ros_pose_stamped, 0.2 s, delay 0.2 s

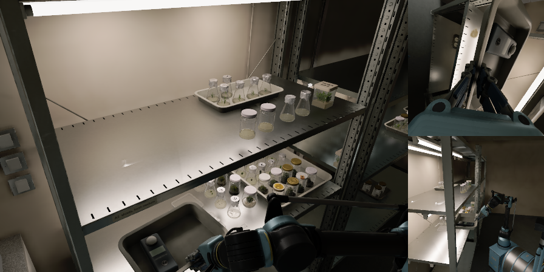R 168 591 1242, 41 50 -76, 49 58 65, 10. Camera -370 480 1960, 86 15 -49, 17 -98 1
pose: {position: {x: 0.1682, y: 0.5910, z: 1.2416}, orientation: {x: 0.321, y: 0.881, z: 0.327, w: 0.114}}
gripper: {position: 0.0105}

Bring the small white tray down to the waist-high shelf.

pose: {position: {x: 0.2215, y: 0.6599, z: 1.1852}, orientation: {x: 0.334, y: 0.873, z: 0.332, w: 0.123}}
gripper: {position: 0.0000}
